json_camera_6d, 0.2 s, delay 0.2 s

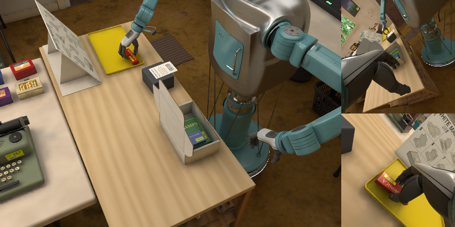R -206 -297 1714, 0 65 76, -86 39 -34, 31, tips 15 22 124, 20 67 125, 4 68 125. L 312 130 1125, 1 65 76, 61 60 -52, 70, tips 15 -4 125, 22 -89 125, 4 -89 125. Base. Camera 1899, -1 -65 -76
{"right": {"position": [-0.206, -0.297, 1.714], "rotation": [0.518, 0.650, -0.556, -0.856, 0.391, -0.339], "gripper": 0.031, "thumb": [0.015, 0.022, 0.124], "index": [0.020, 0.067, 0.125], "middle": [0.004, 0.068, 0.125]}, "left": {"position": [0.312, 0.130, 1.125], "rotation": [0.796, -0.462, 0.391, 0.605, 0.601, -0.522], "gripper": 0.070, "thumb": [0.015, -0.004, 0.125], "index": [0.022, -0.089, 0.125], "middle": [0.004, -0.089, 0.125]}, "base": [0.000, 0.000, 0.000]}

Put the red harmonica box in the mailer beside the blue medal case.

{"right": {"position": [-0.206, -0.322, 1.682], "rotation": [0.519, 0.649, -0.557, -0.855, 0.392, -0.339], "gripper": 0.016, "thumb": [0.017, 0.042, 0.120], "index": [0.020, 0.055, 0.121], "middle": [0.004, 0.061, 0.123]}, "left": {"position": [0.312, 0.130, 1.125], "rotation": [0.796, -0.462, 0.391, 0.605, 0.601, -0.522], "gripper": 0.070, "thumb": [0.015, -0.005, 0.125], "index": [0.021, -0.089, 0.125], "middle": [0.004, -0.089, 0.125]}, "base": [0.000, 0.000, 0.000]}
